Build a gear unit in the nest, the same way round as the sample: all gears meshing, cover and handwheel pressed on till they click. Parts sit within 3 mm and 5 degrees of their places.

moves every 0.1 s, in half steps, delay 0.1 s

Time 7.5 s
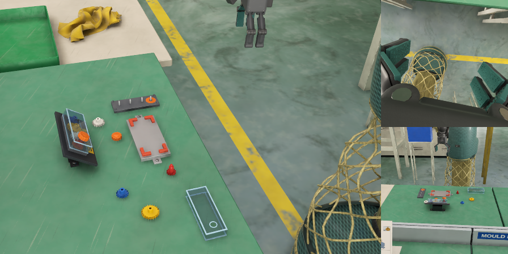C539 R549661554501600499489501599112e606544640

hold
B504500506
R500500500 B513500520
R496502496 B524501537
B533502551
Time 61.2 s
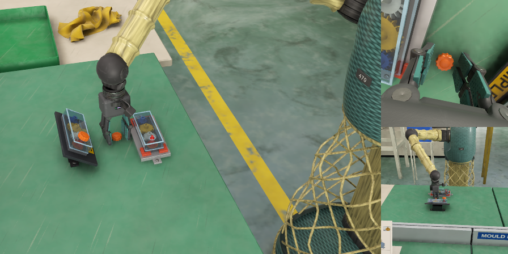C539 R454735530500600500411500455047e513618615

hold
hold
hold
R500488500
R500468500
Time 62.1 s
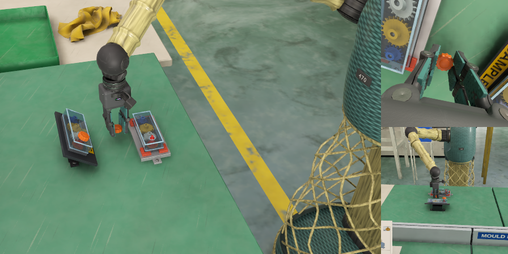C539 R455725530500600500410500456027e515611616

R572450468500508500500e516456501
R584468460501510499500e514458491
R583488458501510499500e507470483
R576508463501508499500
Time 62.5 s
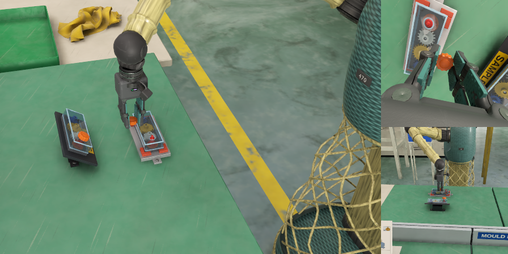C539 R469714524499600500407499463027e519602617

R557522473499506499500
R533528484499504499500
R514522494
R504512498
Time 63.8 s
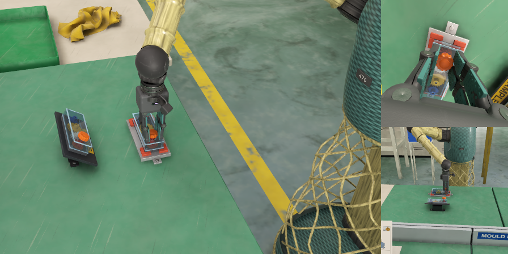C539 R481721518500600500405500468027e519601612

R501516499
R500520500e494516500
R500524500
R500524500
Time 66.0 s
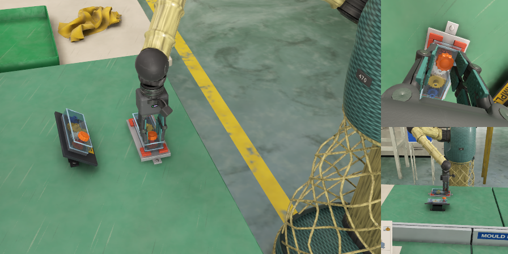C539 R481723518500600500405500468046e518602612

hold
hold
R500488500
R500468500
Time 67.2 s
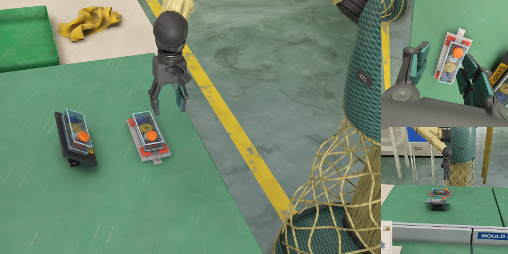C539 R493697520500600500405499468061e527588621

hold
hold
hold
hold
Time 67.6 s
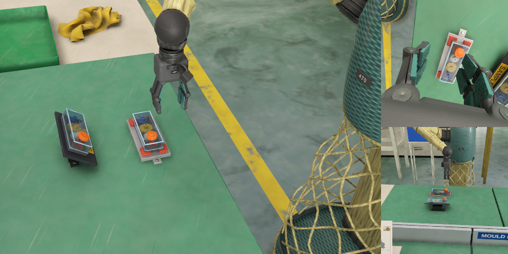C539 R494696520500600500405500468061e527587622

hold
hold
hold
hold
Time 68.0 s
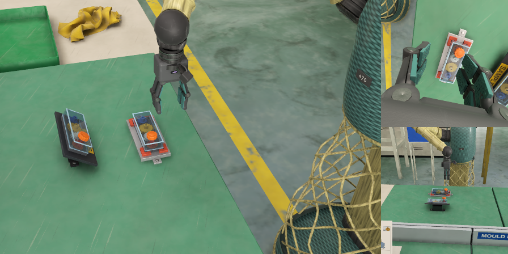C539 R494696520500600500405500468061e527587622

hold
hold
hold
hold
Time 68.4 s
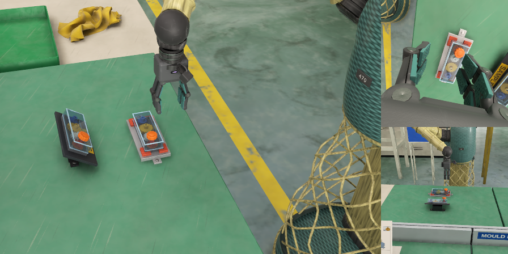C539 R494696520500600500405500468061e527587622

done
